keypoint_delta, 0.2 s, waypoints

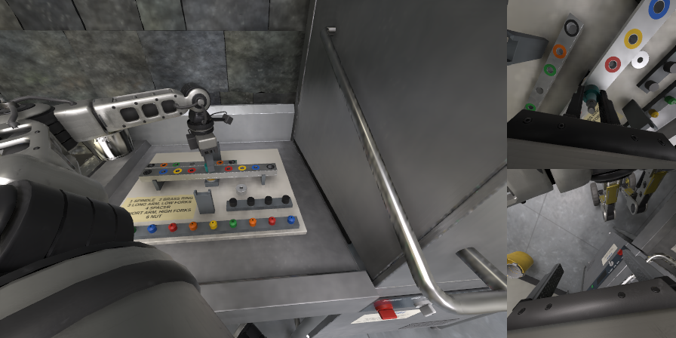R 324 120 -137, 0 100 0, -77 0 64, 110. L -142 327 438, 0 100 0, 44 0 -90, 27. Base. Head 40 38. Camera 418, 0 62 79, 100 0 0

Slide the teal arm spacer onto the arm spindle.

R500500500 L500501501508500484492500512 B500500500 E499500
